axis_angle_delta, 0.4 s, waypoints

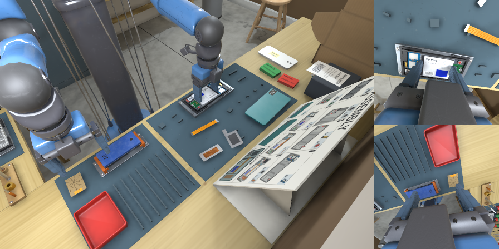R 448 -206 136, 0 0 -100, 0 -100 0, 94. L 361 213 34, 1 -2 -100, 13 -99 2, 69. Base. Camera 795 -123 581, -52 30 -80, 55 84 -4

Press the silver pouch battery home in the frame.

left position: -0.3 0.0 -0.1; rotation: 1.00 -0.10 0.00 0.7; gripper: 5.2
